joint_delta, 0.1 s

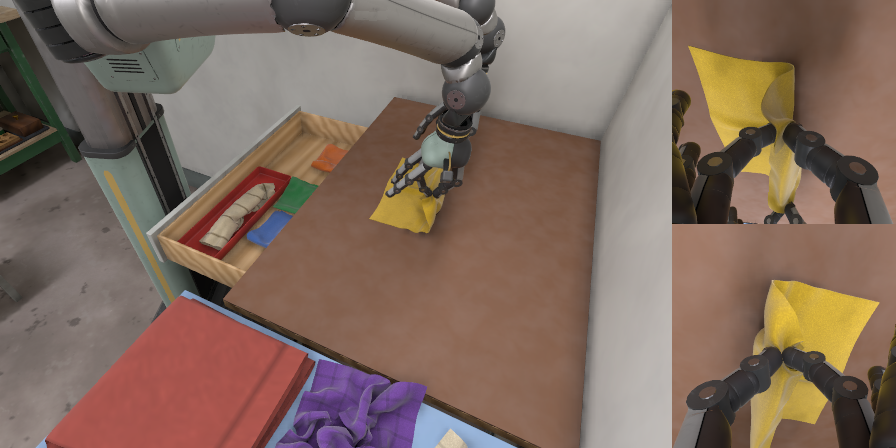R joints 102 14 -127 70 -59 29 -32, 623 -122 893, -8 9 -99, -100 -1 8, 0, tips 0 -10 146, 23 89 140, 0 6 148, -23 78 146. L joints 95 -3 -134 36 -60 51 -60, 674 58 903, -14 -20 -97, 94 -34 -6, 0, tips 0 8 146, 23 -78 145, 0 -8 148, -23 -77 145. Torso joints 743. Base. Camera 509 -787 1429, -10 71 -70, 99 12 -2

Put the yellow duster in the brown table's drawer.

R491491498498492516494500t500510496i500500500m500487494r500500499 L499507498526483501501500t500482491i500501500m500527485r500499500 B500500500
